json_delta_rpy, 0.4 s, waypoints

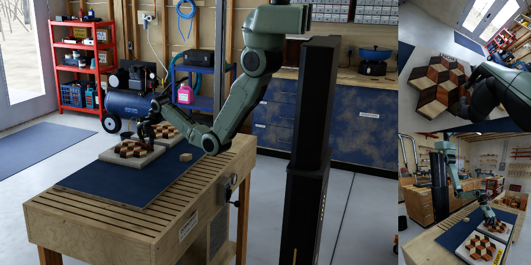R 690 -208 65, -2 0 -100, 87 -49 -1, 13, tips 22 33 129, 23 77 131, 8 54 76, -13 51 67. Base. Camera -304 1361 827, 39 -85 -36, -91 -41 0

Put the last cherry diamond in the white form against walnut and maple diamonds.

{"arm": {"position": {"x": 0.2, "y": -0.3, "z": -6.3}, "rotation": {"roll": 0.0, "pitch": -0.1, "yaw": 0.0}, "grip": 0.00, "thumb": {"thumb_x": 0.6, "thumb_y": 5.8, "thumb_z": -2.6}, "index": {"index_x": 1.2, "index_y": -7.8, "index_z": -2.8}, "middle": {"middle_x": 0.0, "middle_y": -0.8, "middle_z": 0.7}, "ring": {"ring_x": 0.0, "ring_y": -0.8, "ring_z": 0.5}}}
